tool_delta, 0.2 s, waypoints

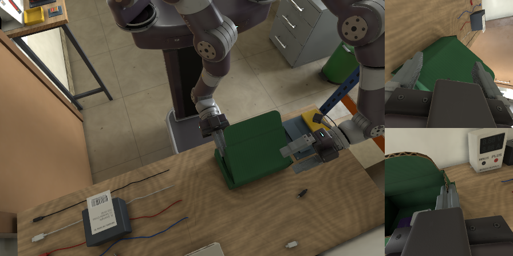R 82 695 255, 32 12 -94, -95 3 -32, 2. L 281 661 212, -81 50 -30, -58 -77 26, 94. Base. Camera 1629, -3 90 45, 100 3 0

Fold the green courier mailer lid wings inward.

R500500500500501500498 L482494535501501500500 B500500500
